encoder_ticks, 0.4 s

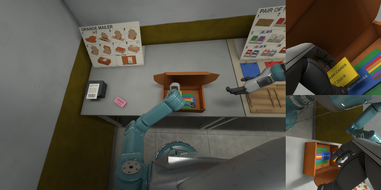R joints 56 48 -28 109 101 -92 -89, 459 -199 1046, 47 25 -85, -60 80 -9, 66, tips 15 7 124, 21 87 125, 4 87 125. L joints 39 15 -44 122 7 -106 45, 462 79 926, 2 1 -100, -100 4 -2, 50, tips 15 -12 124, 21 -77 125, 4 -77 125. Torso joints 305. Base. Camera 166 145 1648, 37 16 -91, 5 -99 -15
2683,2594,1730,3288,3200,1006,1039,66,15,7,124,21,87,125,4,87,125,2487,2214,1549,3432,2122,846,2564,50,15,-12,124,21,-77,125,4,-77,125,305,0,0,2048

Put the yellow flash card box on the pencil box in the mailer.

2683,2594,1730,3288,3200,1006,1038,66,15,6,124,21,87,125,4,87,125,2431,2240,1519,3388,2087,950,2585,36,15,-25,123,21,-69,124,5,-72,124,305,0,0,2048
